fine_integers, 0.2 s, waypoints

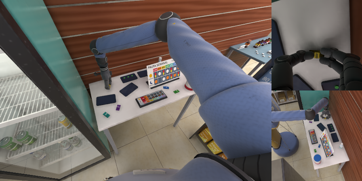R 840 69 8, 0 0 -100, 100 -10 0, 15, tips 0 -19 159, 15 19 160, -15 19 160. Base. Camera 136 -19 685, 66 -14 -74, -21 -98 0
84007,6916,780,-23237,-21114,50,1498,0,-1870,15886,1517,1878,16032,-1517,1878,15990,0,0,0

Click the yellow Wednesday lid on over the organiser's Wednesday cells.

84018,6908,775,-23237,-21115,49,717,0,-1470,15886,1517,1378,16032,-1517,1378,15990,5,1,-1
